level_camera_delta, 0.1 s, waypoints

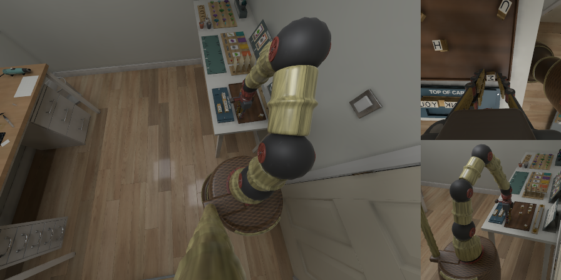R 206 830 521, 1 100 0, 21 0 -98, 31. Base. Camera 869, 0 93 37, 100 0 0

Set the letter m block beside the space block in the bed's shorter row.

R500500500500500500485 B500500501
